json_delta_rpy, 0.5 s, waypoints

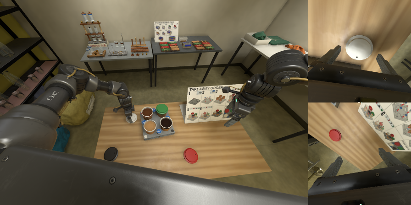R 450 -329 312, 0 0 -100, 94 -34 0, 110. L 512 266 48, 0 0 -100, 94 35 0, 108. Base. Camera 124 12 777, 60 9 -80, 15 -99 0

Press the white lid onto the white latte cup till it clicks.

{"right": {"position": {"x": -0.2, "y": -0.2, "z": 0.0}, "rotation": {"roll": 0.0, "pitch": -0.4, "yaw": -0.7}}, "left": {"position": {"x": 0.0, "y": -1.0, "z": -34.3}, "rotation": {"roll": -0.1, "pitch": 0.2, "yaw": 0.5}}}
